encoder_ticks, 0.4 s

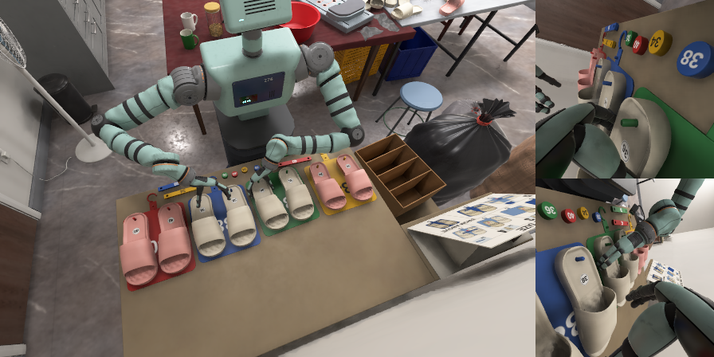R joints 5 78 -2 133 103 -55 -48, 397 -260 927, 54 1 -84, -1 100 0, 81, tips 12 -13 102, 18 92 103, 4 92 104. L joints 60 27 -78 120 40 -76 35, 357 -76 815, 47 2 -88, -7 100 -1, 75, tips 9 7 104, 16 -80 105, 2 -81 105. Torso joints 223. Base. Camera 805 -197 1715, -48 16 -86, 31 95 0
2102,2931,2028,3559,3221,1418,1502,81,12,-13,102,18,92,103,4,92,104,2736,2357,1155,3412,2501,1189,2444,75,9,7,104,16,-80,105,2,-81,105,223,0,0,2048

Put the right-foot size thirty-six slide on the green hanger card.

2103,2933,2029,3560,3224,1417,1504,81,12,-13,102,18,91,103,4,92,104,2744,2360,1159,3416,2519,1181,2443,59,15,-41,102,17,-46,101,4,-60,103,222,0,0,2048
